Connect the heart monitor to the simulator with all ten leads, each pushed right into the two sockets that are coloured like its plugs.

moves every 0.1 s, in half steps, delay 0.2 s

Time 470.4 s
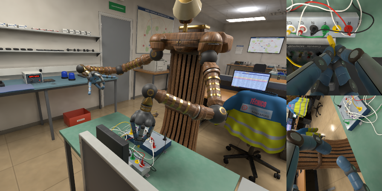C518 R420581554581546463475584549022t500479663i645500659m500521663r355500659e438556653 L499618424484598487599516500005t500515684i510498684m497490684r499502680e609584442

R464500533504482534500e474416506 L474434540502512496500t500467479i455502470m503545470r535498475e471414445
R464502533502484533500i502500498r498500498e480420507 L462452552502516496500t500465476i452502466m503549466r539498471e460412451
R465502536502484533500e484420509 L453474561502518496500t500464476m503549465e447434471
R467502536505482532500e488422509 L448490563502518496500e437466495
R468504535505482532500e493438508 L445500563504518497500t500468480i457503472m503544471r534498476e432484508
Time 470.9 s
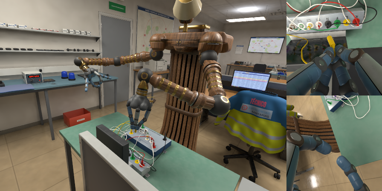C518 R409583564568569477444570544022t500479663i644500659m500521663r356500659e433534657 L491603435485598489598513489004t500514683i509497683m497490684r499502680e601564430

R470508534502484533500e499460511 L446504562504518497500t500474485i466503480m503535479r525498484e432488513
R473512533502484533500 L448506563502520496500t500478488i472503485m503529485r519498489e431490517
R473516533504484534500 L447504564502520496500e430488519
R476522532504482534500 L447504564501518498500t500478488e431486522
R479526530503482531500 L448504563501518498500i471503484m503531483r520499488
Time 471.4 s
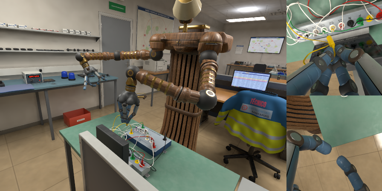C518 R399587574547588489419548534022t500479663i644500659m500521663r356500659e434523662 L475605453488599493596510472006t500514683i510497684m497489684r498501680e582560434

R480530528503484531500 L448504563501518498500t500477487i469503483r521499487
R483534527504484534500 L445504563501518498500t500475486i467503482m503534481r523498486
R486536526504484534500 L445504563499518497500i466503480m503535480r524499485
R488536526502484533500 L448504563499518497500t500474485i465503480m503536479r525499484e431480535
R489536524502484530500 L448504563501518498500t500472483i462503477m503538477r528498482e433478536
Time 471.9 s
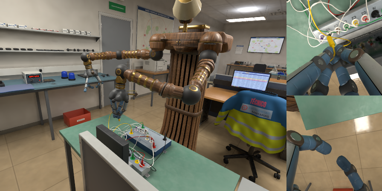C518 R392597582520598498404520521022t500479663i644500659m500521663r356500659e438521670 L460606470491599495590506456005t500514683i510497684m497489684r499502680e564557442

R490532522503486529500 L448504563501518498500t500470481i459503474m503541474r530498479e431480542
R495520513501490519500 L447506564501518498500t500468479i455503470m503545470r534498475e433482548
R501506507 L446506562501518498500t500465477i452503466m503548466r537498472
L449512561501518498500i451503465m503549465r539498470
L452522563501518498500t500465477r538498471
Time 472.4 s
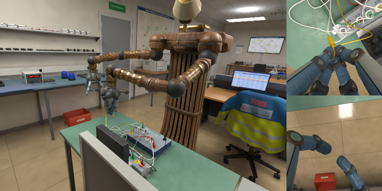C518 R389604587501600500401501510022t500479663i644500659m500521663r356500659e442523676 L444608488494600497581503441004t500514683i510497684m497489684r499502680e546551453

L460536560501518498500
L468548555501518498500
L479560548501518498500
R503498499 L487568541501518498500
L493576535501518498500
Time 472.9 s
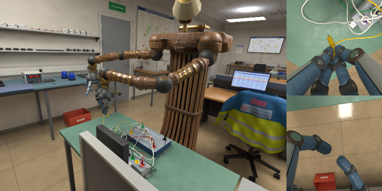C518 R389604587501600500401501511022t500479663i644500659m500521663r356500659e442523676 L433620503498600499570501428004t500514683i510497684m497489684r499502680e534552468

L496576532501518498500
L501576532500514500500
L500576534500508500500
L502572542500504500500
L506564551
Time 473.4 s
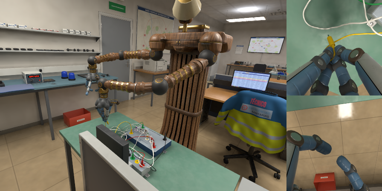C518 R388605586501600500401501511022t500479663i644500659m500521663r356500659e442523676 L431641513501600500559500419004t500514683i510497684m497489684r499502680e530559480

L511554556
L511544556
L509532550i452503466m503548466r538498472
L509524539t500471482i460503475m503540475r530498480
L505514521t500469480i457503472m503543472r533498477
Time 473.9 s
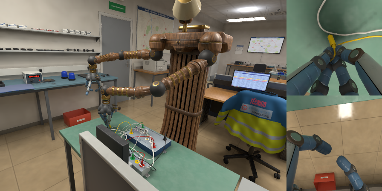C518 R388605587501600500401501511022t500479663i644500659m500521663r356500659e442523676 L432655527501600500559499419004t500514683i510497684m497490684r499502680e529566491

L503504506t500466478i453503468m503547468r536498474
Lt500465476i451503465m503549465r538498471
hold
hold
Lt500465477
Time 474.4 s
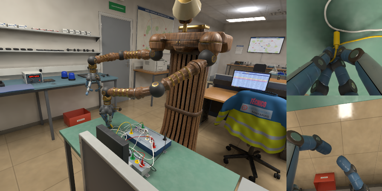C518 R388605586501600500401501511022t500479663i644500659m500521663r356500659e442523676 L433658530500600500559500419004t500513683i510497684m497490684r499502680e529567492

hold
L504496500
hold
hold
hold
hold
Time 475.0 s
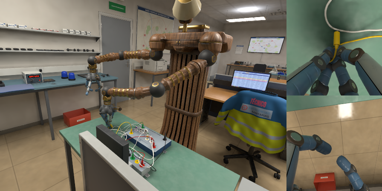C518 R388605586501600500401501511022t500479663i644500659m500521663r356500659e442523676 L433657530500600500559500419004t500513683i510497684m497490684r499502680e529567492

hold
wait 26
Lt500469482i454503469m503546469r535498474
Lt500484491i474503486m503526486r517498489
Lt500523504i512503503m503488503r477498507
Lt500570503i560503506m503439506r429498510
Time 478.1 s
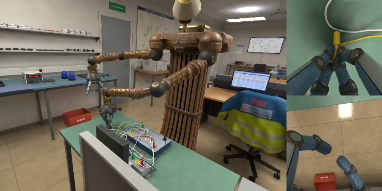C518 R388605587501600500401501511022t500479663i644500659m500521663r356500659e442523676 L433657530500600500559500419005t500514683i510497684m497489684r499502680e529567492

Lt500590497i599503495m503406497r393498500
Lt500565495i583501495m501413492r411499495
Lt500532492
Lt500514495i521500492m500478492r479500492
hold
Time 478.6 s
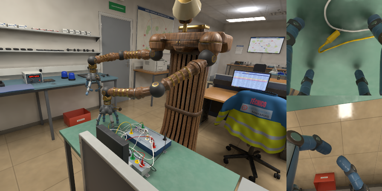C518 R388605587501600500401501511022t500479663i644500659m500521663r356500659e442523676 L433657530500600500559500419183t500601682i600500683m500398682r399500682e529567492

hold
Lt500503499
hold
Lt500499500
hold
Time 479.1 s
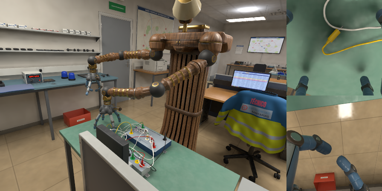C518 R388605586501600500401501511022t500479663i644500659m500521663r356500659e442523676 L433657530500600500559500419195t500612679i610500679m500391679r390500679e529567492

hold
hold
L503466499e495482493
R506496497502498501500 L504434500e493472480
R523494478501490503500 L503410499e492466477
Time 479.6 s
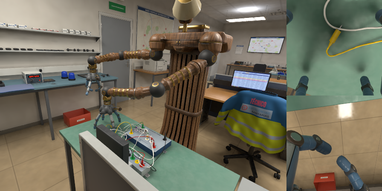C518 R388605587501600500401501511022t500479663i644500659m500521663r356500659e442523676 L433655530500600500559500419195t500610679i610500679m500391679r390500679e529566491

R541494458499480502500 L504400500e490464481
R553512444500474500500 L504394497e488458480
R561532438500470500500e479518463 L506398497500502500500t500497500i497500500m500502500r503500500e490460481
R563544434500470500500e477524458 L517406486495504504500t500492500i491500500m500508500r509500500e502468467
R563544434500470500500e476530455 L529416477491506509500t500488500i488500500m500511500r512500500e513474455
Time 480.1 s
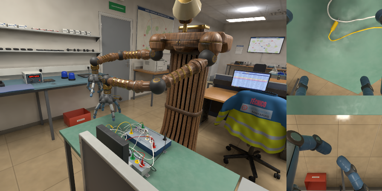C518 R399608575500600500400500492022t500479663i644500659m500521663r356500659e439524671 L433629529499600500558500419195t500609679i609500679m500391679r391500679e528557482

R566544433498470499500e478534452 L540434467486508517500t500490500i489500500m500510499r512500500
R563542434500472500500e478530449 L549452460481512522500t500492500i489500500m500510499r511500500
R562544436500472500500e478530445 L554466454479512523500t500495500i489500500m500510500r512500500
R562544436498470499500e480532444 L555474453478512524500t500495500i489500500m500511500r512500500
R562544436498470499500e482534440 L557478454478512524500t500494500i489500500m500512500r512500500
